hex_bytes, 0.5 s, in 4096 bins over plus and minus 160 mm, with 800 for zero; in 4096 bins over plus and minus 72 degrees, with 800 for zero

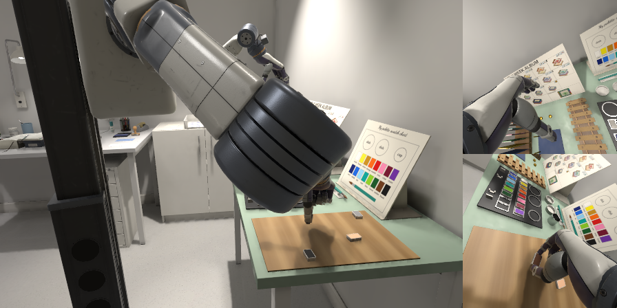R 191 351 629, -1 100 -1, 38 1 93, 13, tips 15 27 124, 15 68 125, 7 44 66, -10 40 58, -21 40 53. L 169 50 1106, 0 100 0, -94 0 -34, 96, tips 15 12 123, 21 -106 124, 4 -106 125, -13 -107 122, -28 -104 102. Base. Camera 398, -1 28 96, 100 3 0

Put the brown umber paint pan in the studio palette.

A949DB7F97F97FEA4BFFF8008008008008008008018077DE7FB80B7F37F980D7F2800800800800800800000800800800800800800800800800800800800800800800800800800
